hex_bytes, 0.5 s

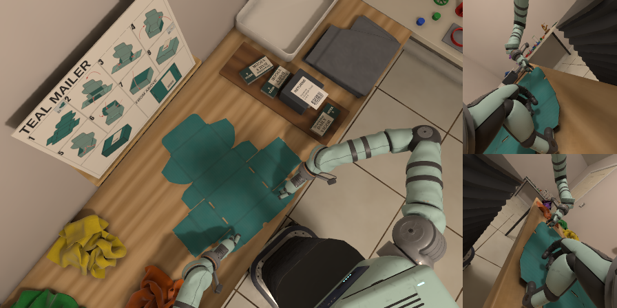R 204 1183 124, -16 98 -13, -78 -21 -59, 31, tips 13 8 92, 13 68 91, 5 37 62. L 1 1184 -57, 14 98 15, -67 20 -72, 32, tips 14 -8 91, 13 -68 91, 5 -37 62. Base. Camera 1197, 0 98 22, 100 0 0

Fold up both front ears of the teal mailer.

8279956414D8800806AC18008167F380080080080080080083167063CB31802815AA47F87DE7F6800800800800800800800800800
